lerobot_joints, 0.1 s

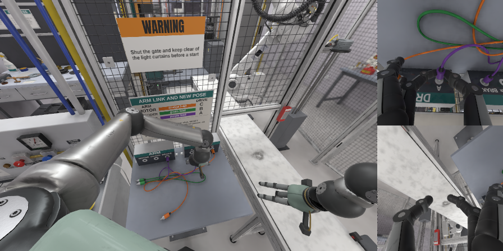R joints 104 57 -116 135 -69 -24 74, 451 -251 1084, 34 0 -94, 0 100 0, 29, tips 0 -24 145, 23 98 133, 0 22 147, -23 98 133. L joints 76 24 -104 93 -76 -39 101, 561 156 947, 36 22 -91, -51 86 1, 11, tips 0 16 144, 23 -78 145, 0 -13 146, -23 -78 145. Torso joints 907. Base. Head 21 42. Camera 133 28 1640, 69 27 -67, 36 -93 0
{"right_j1.pos": 103.9, "right_j2.pos": 57.5, "right_j3.pos": -116.0, "right_j4.pos": 135.1, "right_j5.pos": -69.2, "right_j6.pos": -24.1, "right_j7.pos": 73.8, "right_grip.pos": 23, "right_thumb_x.pos": 0.0, "right_thumb_y.pos": -24.0, "right_thumb_z.pos": 145.0, "right_index_x.pos": 23.0, "right_index_y.pos": 97.9, "right_index_z.pos": 133.2, "right_middle_x.pos": 0.0, "right_middle_y.pos": 22.3, "right_middle_z.pos": 146.5, "right_ring_x.pos": -23.0, "right_ring_y.pos": 97.9, "right_ring_z.pos": 133.2, "left_j1.pos": 75.9, "left_j2.pos": 24.1, "left_j3.pos": -104.3, "left_j4.pos": 93.0, "left_j5.pos": -75.6, "left_j6.pos": -38.5, "left_j7.pos": 101.0, "left_grip.pos": 9, "left_thumb_x.pos": 0.0, "left_thumb_y.pos": 16.3, "left_thumb_z.pos": 144.4, "left_index_x.pos": 23.0, "left_index_y.pos": -77.6, "left_index_z.pos": 144.6, "left_middle_x.pos": 0.0, "left_middle_y.pos": -12.7, "left_middle_z.pos": 145.7, "left_ring_x.pos": -23.0, "left_ring_y.pos": -78.3, "left_ring_z.pos": 144.6, "t1.pos": 906.5, "forward.pos": 0.0, "left.pos": 0.0, "turn_left.pos": 0.0, "pan.pos": 21.4, "tilt.pos": 42.0}

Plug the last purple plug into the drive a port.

{"right_j1.pos": 104.1, "right_j2.pos": 57.5, "right_j3.pos": -115.9, "right_j4.pos": 135.2, "right_j5.pos": -69.4, "right_j6.pos": -23.9, "right_j7.pos": 73.9, "right_grip.pos": 23, "right_thumb_x.pos": 0.0, "right_thumb_y.pos": -23.8, "right_thumb_z.pos": 144.9, "right_index_x.pos": 23.0, "right_index_y.pos": 102.6, "right_index_z.pos": 128.7, "right_middle_x.pos": 0.0, "right_middle_y.pos": 22.2, "right_middle_z.pos": 146.9, "right_ring_x.pos": -23.0, "right_ring_y.pos": 102.6, "right_ring_z.pos": 128.7, "left_j1.pos": 76.5, "left_j2.pos": 23.2, "left_j3.pos": -107.1, "left_j4.pos": 86.7, "left_j5.pos": -70.2, "left_j6.pos": -35.9, "left_j7.pos": 96.9, "left_grip.pos": 0, "left_thumb_x.pos": 0.0, "left_thumb_y.pos": 0.3, "left_thumb_z.pos": 137.4, "left_index_x.pos": 23.0, "left_index_y.pos": -77.6, "left_index_z.pos": 145.6, "left_middle_x.pos": 0.0, "left_middle_y.pos": 9.3, "left_middle_z.pos": 134.7, "left_ring_x.pos": -23.0, "left_ring_y.pos": -78.0, "left_ring_z.pos": 144.7, "t1.pos": 905.0, "forward.pos": 0.1, "left.pos": 0.1, "turn_left.pos": 0.0, "pan.pos": 21.2, "tilt.pos": 41.9}
